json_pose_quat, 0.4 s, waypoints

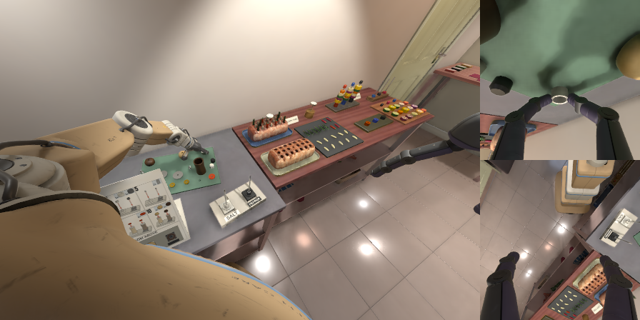R 375 -166 438, 0 0 -100, 0 100 0, 126, tips 0 -74 146, 0 74 147. L 536 547 31, 53 2 -85, -5 100 0, 22, tips 0 19 145, 0 -20 146. Base. Head 30 48. Camera 84 42 677, 58 33 -75, 50 -87 0
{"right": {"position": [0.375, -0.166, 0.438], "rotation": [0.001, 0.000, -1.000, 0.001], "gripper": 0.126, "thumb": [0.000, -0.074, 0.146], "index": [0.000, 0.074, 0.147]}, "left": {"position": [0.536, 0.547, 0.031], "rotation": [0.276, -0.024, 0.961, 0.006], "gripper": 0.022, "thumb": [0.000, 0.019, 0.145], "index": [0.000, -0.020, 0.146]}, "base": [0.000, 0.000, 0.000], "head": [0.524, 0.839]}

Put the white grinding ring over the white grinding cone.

{"right": {"position": [0.375, -0.165, 0.438], "rotation": [0.000, 0.000, -1.000, 0.001]}, "left": {"position": [0.533, 0.532, 0.069], "rotation": [0.274, -0.020, 0.961, 0.007], "gripper": 0.008, "thumb": [0.000, -0.005, 0.133], "index": [0.000, 0.015, 0.128]}}
